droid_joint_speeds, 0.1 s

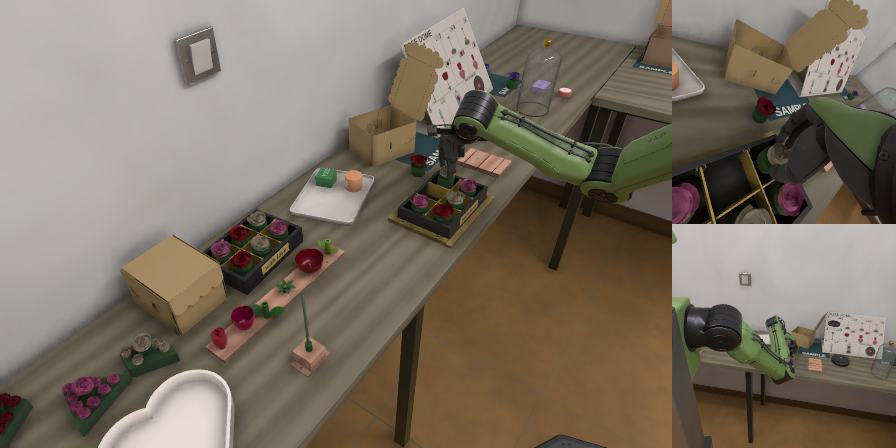R joints 18 35 99 -101 63, 502 -451 78, 0 -1 -100, 35 -94 1, 33, tips 15 23 124, 24 71 125, 6 71 126, -10 40 65. Torso joints 687. Base. Camera 384 555 723, 29 -72 -63, -94 -35 -4

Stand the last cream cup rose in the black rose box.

[-0.06, -0.05, -0.13, 0.18, -0.01, 0.69, 0.000, 0.000, 0.000, 0.000, 0.000, 0.000, 0.000, 0.000, 0.000, 0.000, 0.000, 0.000, 0.000, 0.000, 0.000, 0.00]
